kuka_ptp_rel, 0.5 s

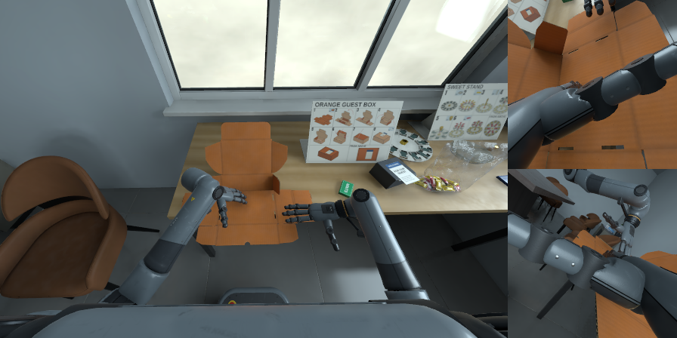R joints -10 25 1 105 81 -87 -83, 392 -214 776, 4 33 -94, 6 94 33, 96, tips 124 2 32, 33 143 96, 6 153 101, -22 144 97. L joints 3 18 -26 112 28 -87 -28, 447 125 799, -12 24 -96, -46 84 27, 96, tips 124 -2 32, 33 -143 96, 6 -155 99, -22 -145 97. Torso joints 690. Base. Head -1 50. Camera 123 -1 1441, 64 -1 -77, -1 -100 0

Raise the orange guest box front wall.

R: PTP_REL {A1 -22.08, A2 -5.00, A3 1.57, A4 9.78, A5 5.13, A6 3.78, A7 -11.59}
L: PTP_REL {A1 0.10, A2 -0.08, A3 -0.14, A4 -0.09, A5 -0.11, A6 -0.03, A7 0.12}
L: SET_middle({middle_x 0.0, middle_y -2.3, middle_z -1.1})
